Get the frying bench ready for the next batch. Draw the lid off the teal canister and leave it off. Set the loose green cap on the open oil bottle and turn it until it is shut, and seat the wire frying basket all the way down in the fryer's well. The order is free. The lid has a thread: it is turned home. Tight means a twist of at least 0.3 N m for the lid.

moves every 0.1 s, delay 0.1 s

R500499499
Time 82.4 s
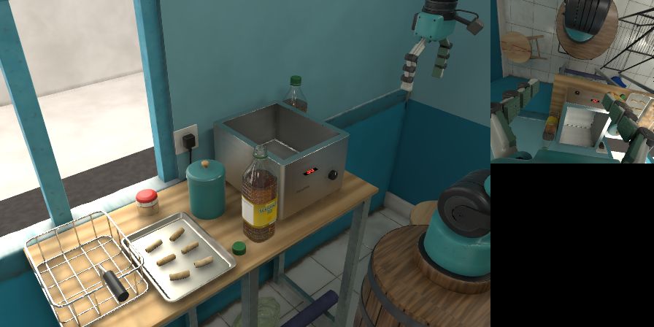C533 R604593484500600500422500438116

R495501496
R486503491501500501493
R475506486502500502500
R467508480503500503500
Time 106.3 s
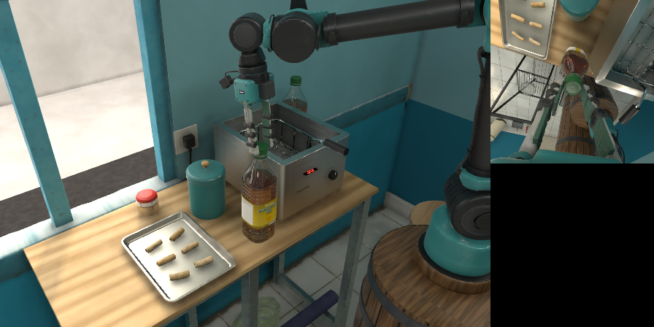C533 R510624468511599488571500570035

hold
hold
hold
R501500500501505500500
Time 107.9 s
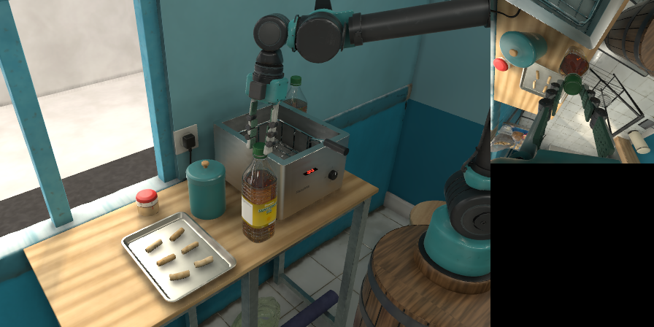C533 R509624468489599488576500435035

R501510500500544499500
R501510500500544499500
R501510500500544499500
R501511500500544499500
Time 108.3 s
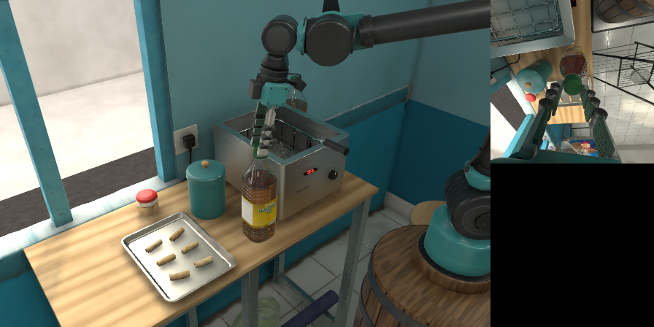C533 R509624468484599497522500402035

R501511500499544499500
R501510500499544499500
R502510500500544500500
R502511500500544500500
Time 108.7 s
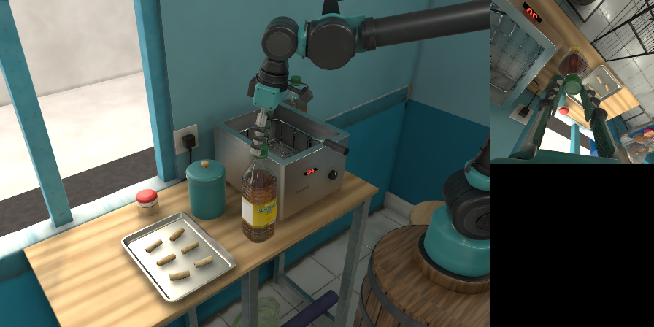C533 R509624468485599507460500409035

R502511501499544500500
R501511500499544499500
R501510500499544499500
R501510500499544500500
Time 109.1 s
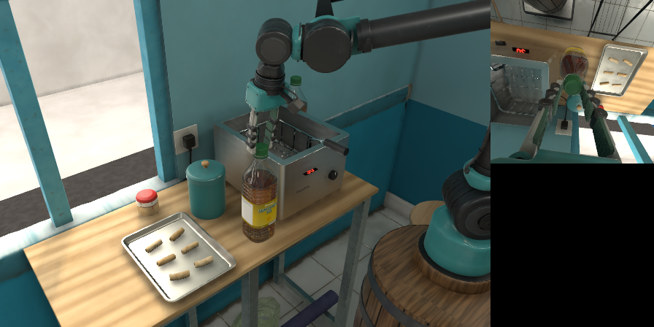C533 R509624468492599514413500450035

R502511500499544500500
R502511500500544500500
R502511500500543500500
R501510500499539500500
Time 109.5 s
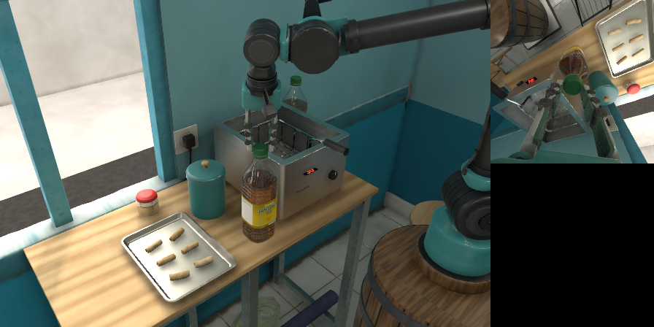C533 R510624469502599516401500512035

R502511499500534500500
R502511499500529500500
R501510499500522500500
R500510500500514500500
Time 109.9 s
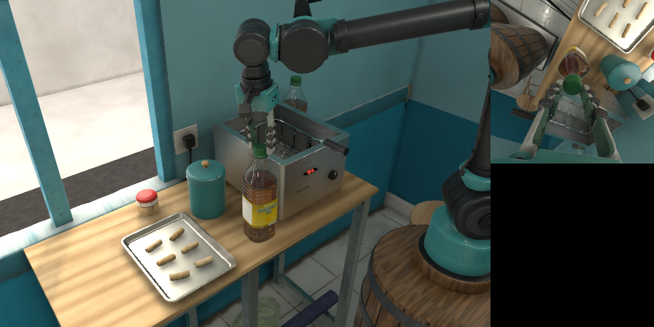C533 R510625468509599513419500558035

R500510500500509500500
R500511500500507500500
R500511500500507500500
R500511500500507500500
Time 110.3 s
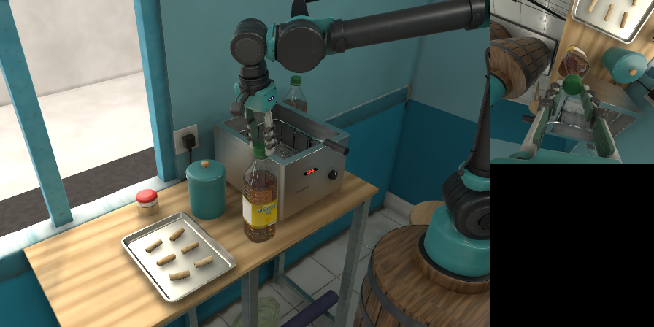C533 R510625468511599512427500569035

R500510500500507500500
R500511500500507500500
R500511500500507500500
R499511500499506501500
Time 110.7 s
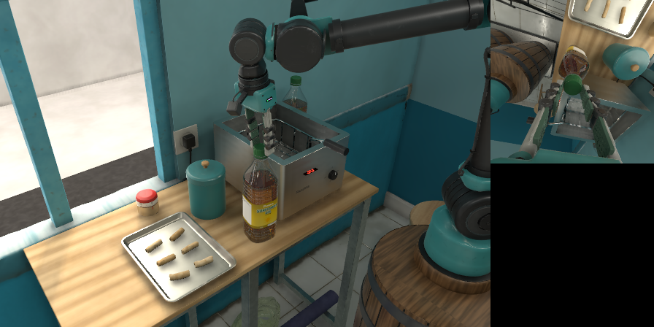C533 R510625468512599511433500574035

R499511500500506501500
R500511501500506500500
R500510501500507500500
R500510501500510500500
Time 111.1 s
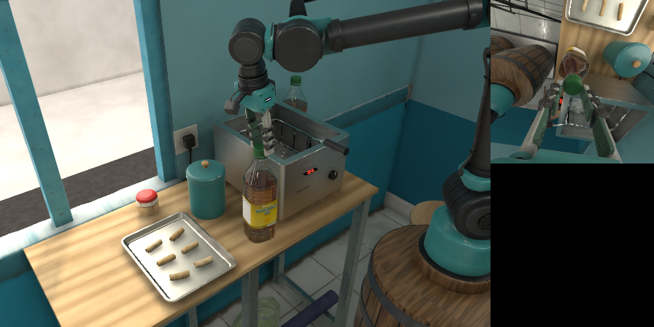C533 R510625468513599510438500579035

R500510501500510500500
hold
hold
R501507501
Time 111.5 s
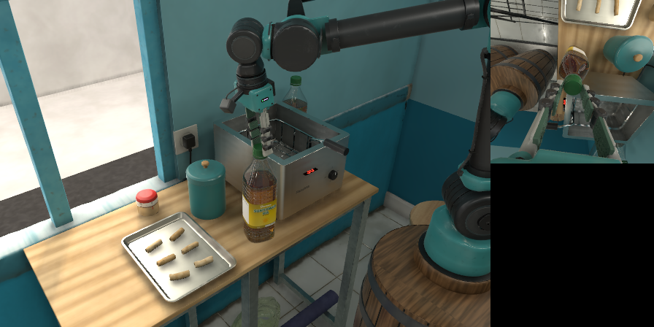C533 R510625468514599508446500584035

R501504501
R501502501
R501500500500501500517
hold
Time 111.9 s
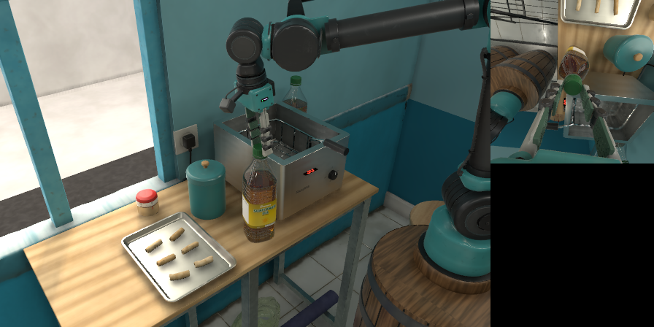C533 R510625468514599508447500585035

R501499500
hold
hold
R501499500
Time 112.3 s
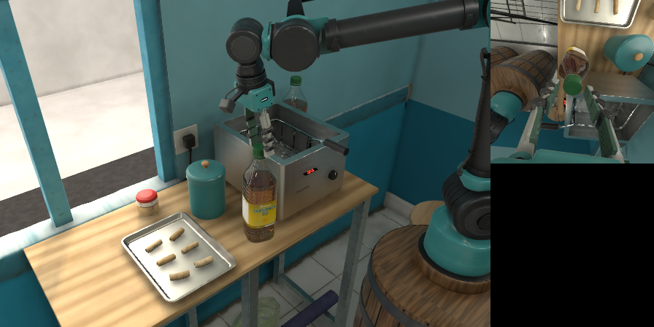C533 R510625468514599508448501585052

hold
hold
R501493499498500505500
R501489498495500509494
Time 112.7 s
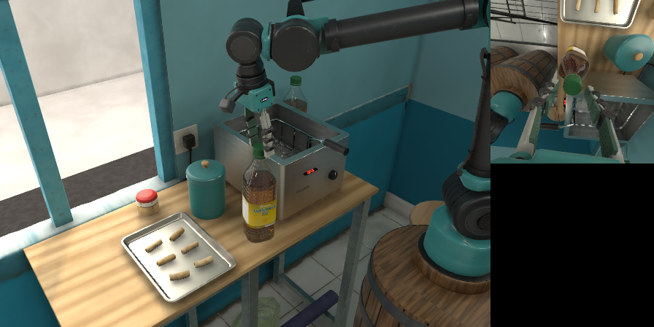C533 R510625468514599508448501585052

R501488498494500510500
R500490499495500508500
R500494499497500505500
R501497500
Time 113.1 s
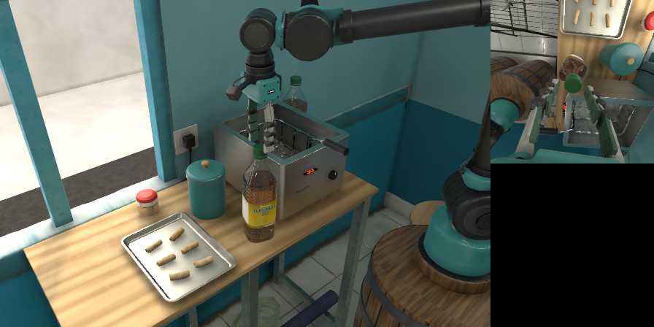C533 R510621468502600501448500585049

hold
R501499500500500500474
hold
hold
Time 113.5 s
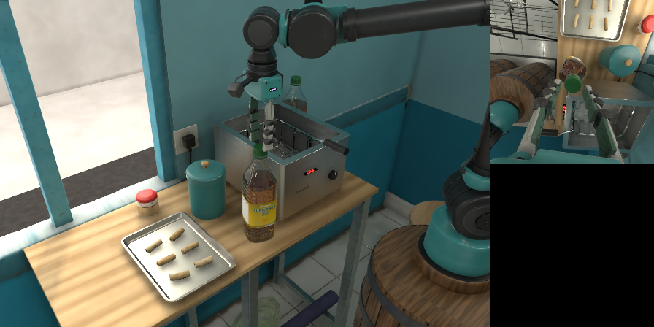C533 R510620468500600500448500585041

hold
hold
hold
R501501500
R501504500
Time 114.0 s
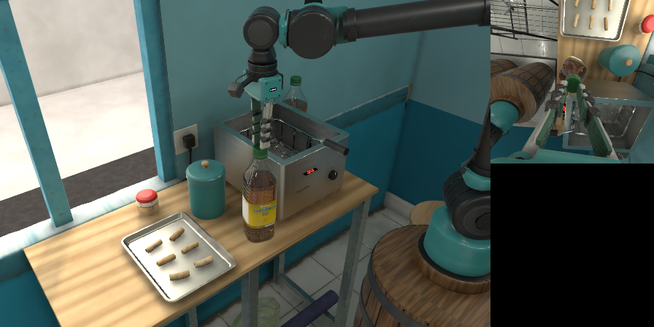C533 R510621468500600500448500585020

R501505500
R500505499
R500508499
R500510499
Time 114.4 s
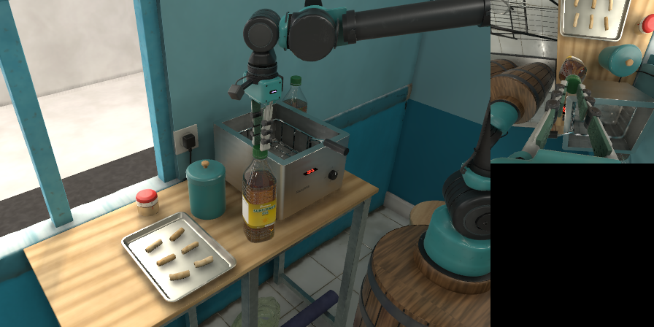C533 R510622468500600500448500585020

R500513500
R500514500500500500497
R500515500
R500516499500502500500
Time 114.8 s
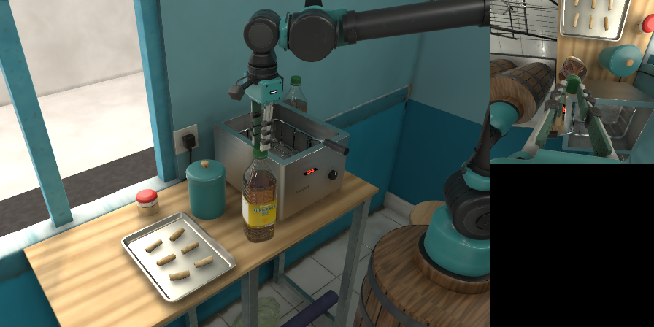C533 R510622468500600500448500585021

R500516499500503500500
R500517500500505500500
R499500500500500500500
hold
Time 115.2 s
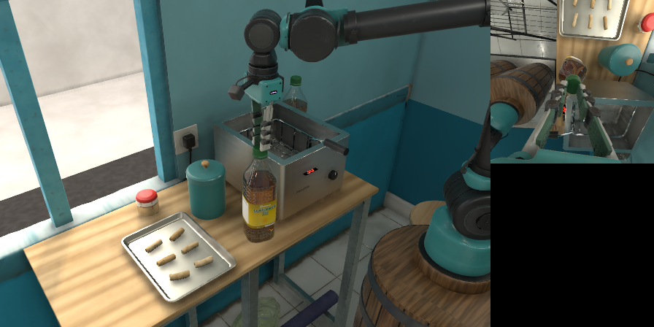C533 R510622468499600500450499586020

hold
hold
hold
R500491501
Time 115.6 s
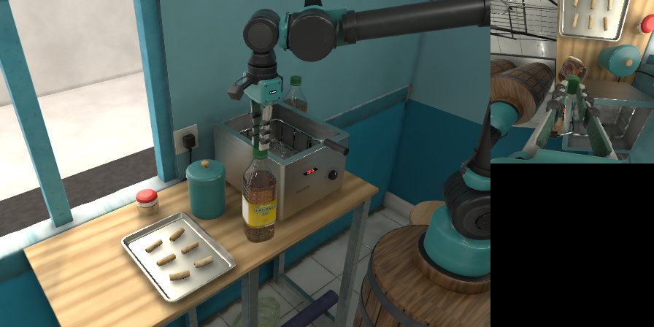C533 R510622468500600500448499585018

R495483504500500500510
R481484515
R465491526500500500519
R454497534
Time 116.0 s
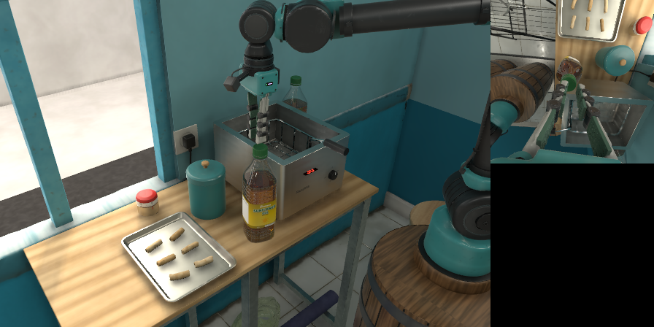C533 R506617471500600500448500585018

R451502536500500500516
R453514535
R458527531
R467538524
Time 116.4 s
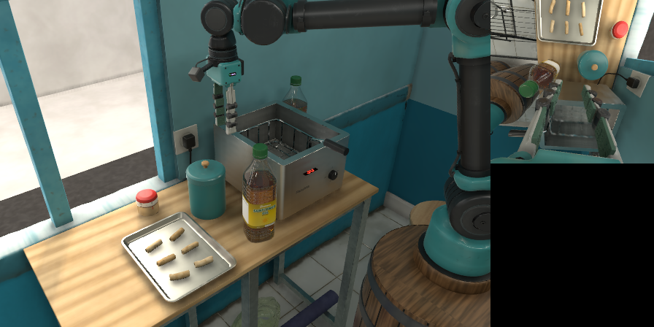C533 R486619485500600500448501585041

R477542518
R485535512
R491524507
R496511503
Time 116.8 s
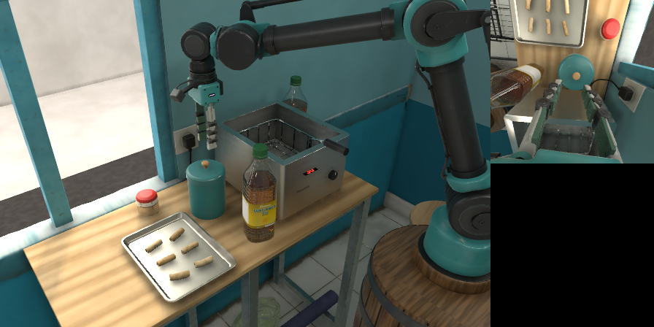C533 R474636494500600500448500585041

hold
R501498500
hold
R501500500
R501507499
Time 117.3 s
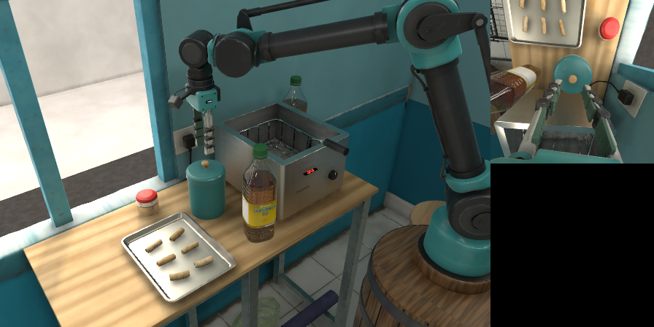C533 R473639495500600500448500585041

R501514499
R501521500
R501525500
R501522500
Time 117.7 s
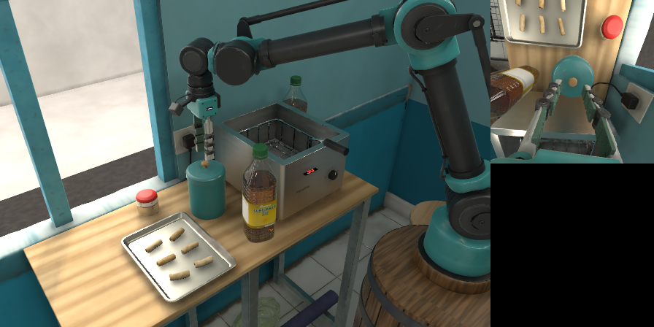C533 R473645495500600500448500585041

R501516499500500500460
R501508500
R500502500
R501499500
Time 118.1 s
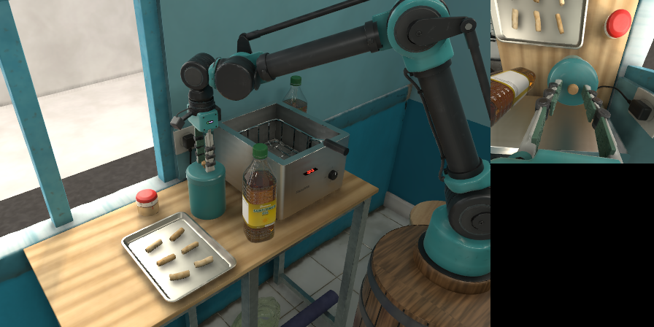C533 R473653495500600500448500585041

hold
hold
hold
hold
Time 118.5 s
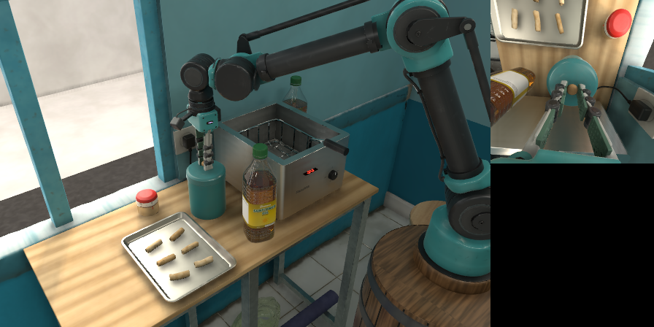C533 R473653495500600500448500585020

hold
R501494500
R501489500
R501484499
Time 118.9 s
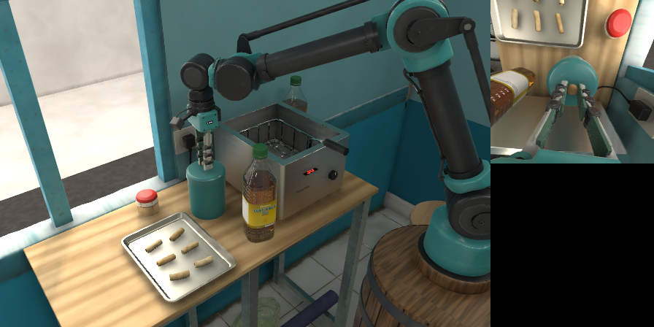C533 R473653495500600500448500585019

R501480499
R501480500
R501482500
R502489500
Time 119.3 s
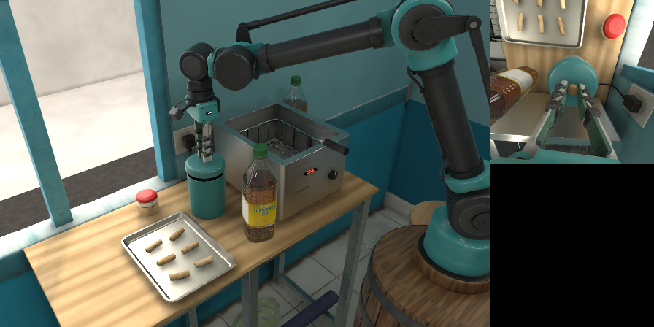C533 R473646495500600500448500585019

hold
R501498500
hold
R500498499
R494498493
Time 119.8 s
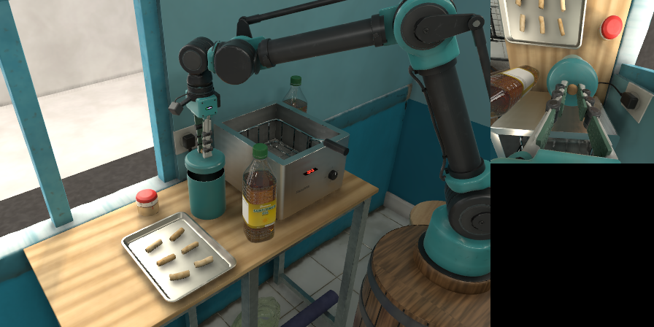C533 R473643495500600500448500585019

R485498486
R473498477
R464499470
R457502464
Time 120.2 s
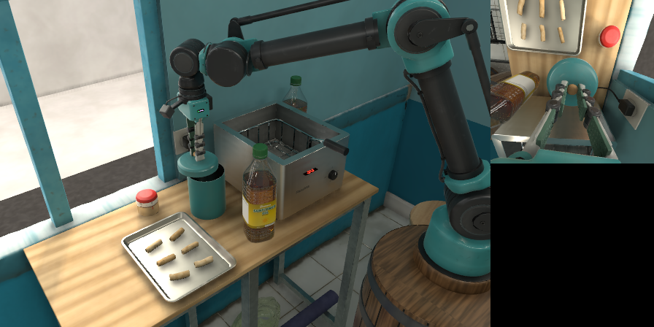C533 R466643489500600500448500585019

R454506462
R454511462
R455515463
R456519463
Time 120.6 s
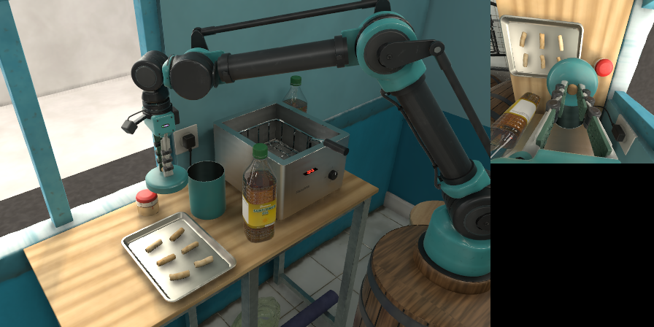C533 R447646474501600500448500585019

R456522463
R457523464
R458524466
R462526468
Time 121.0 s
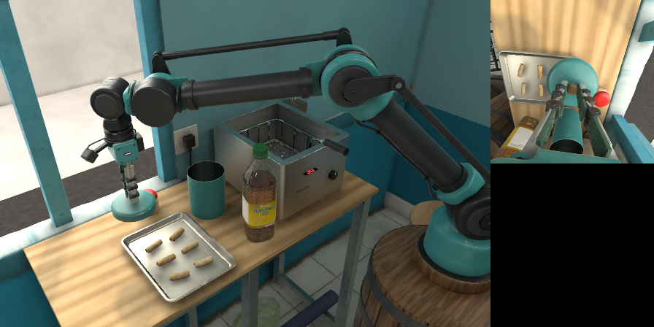C533 R428656458501600500448500585019

R465529471
R469531475
R473532477
R478531481
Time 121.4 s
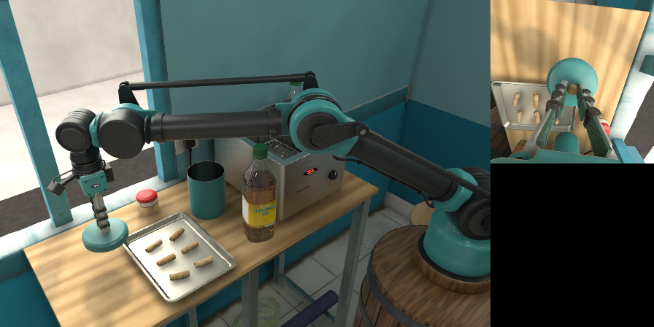C533 R412669445501600500448500585019

R483528485
R490522491
R497515497
R501507500
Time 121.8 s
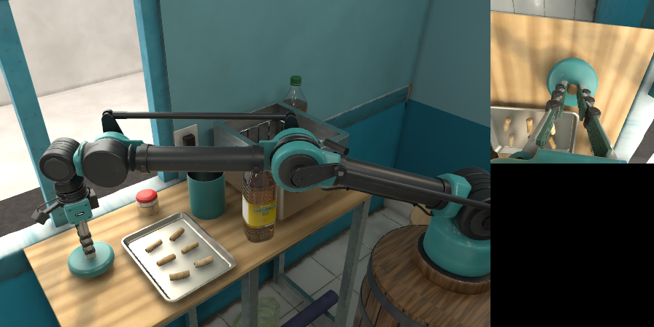C533 R404682439500600500448500585019

hold
R501498500
hold
hold
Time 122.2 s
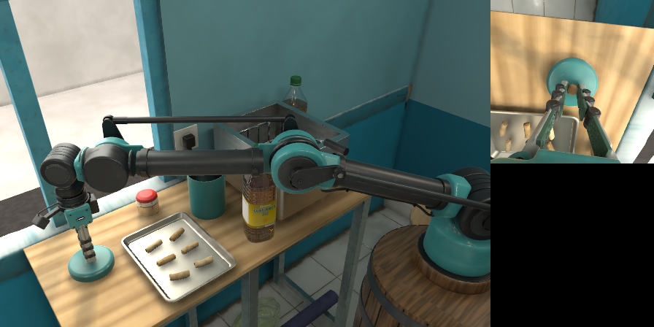C533 R404684439500600500448500585019

R501498500500500500531
hold
hold
hold
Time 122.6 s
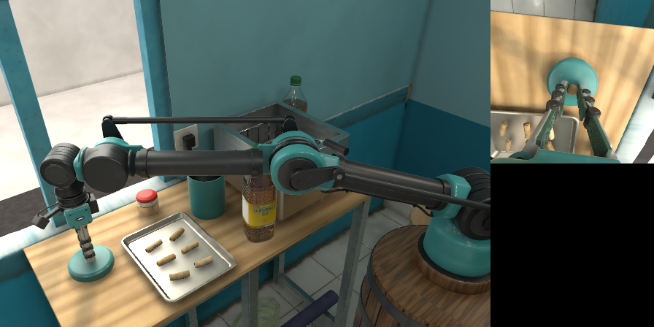C533 R404684439500600500448500585020

hold
hold
hold
hold
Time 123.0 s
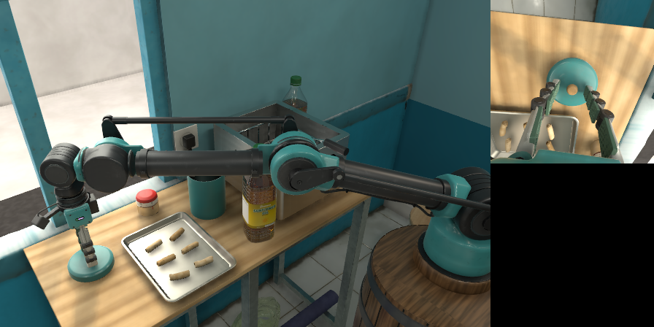C533 R404684439500600500448500585050

R502496500
R505489500
R509480500
R514468500
R517459500
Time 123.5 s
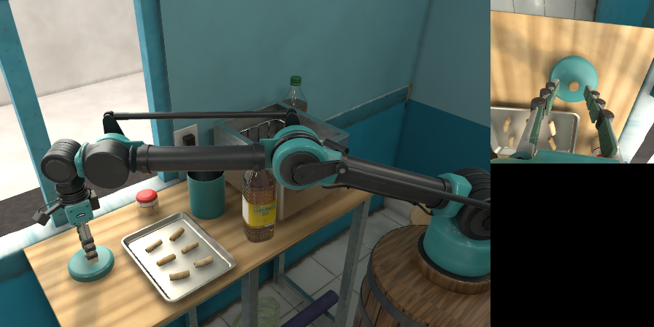C533 R405680439500600500448500585050

R519454500
R519456500
R516464500
R511475500
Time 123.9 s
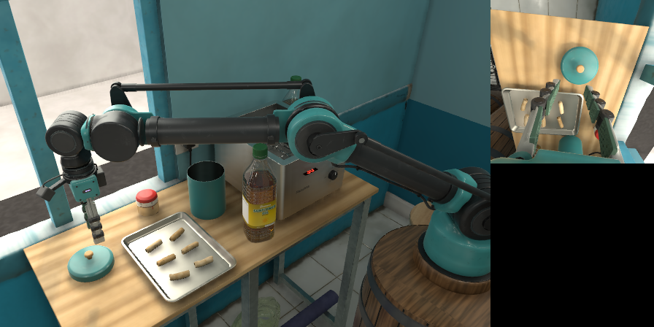C533 R412663439500600500448500585050

R506486500
hold
hold
hold
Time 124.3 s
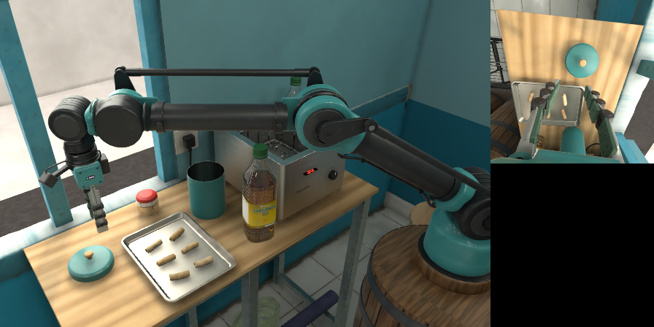C533 R415656439500600500448500585050

hold
hold
hold
hold
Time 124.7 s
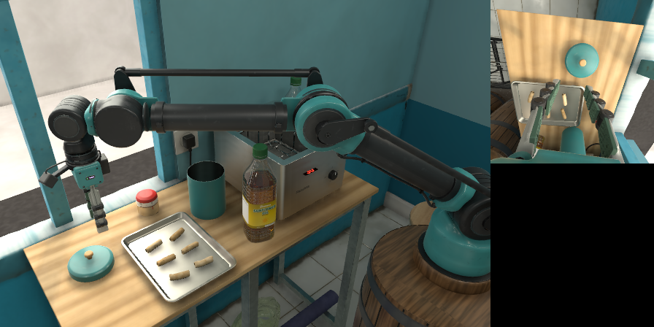C533 R415656439500600500448500585050

hold
hold
hold
hold
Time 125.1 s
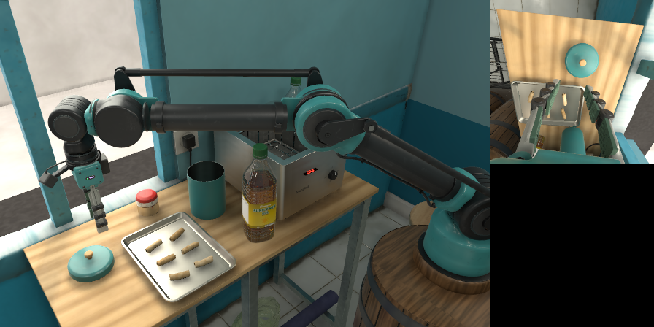C533 R415656439500600500448500585050

done
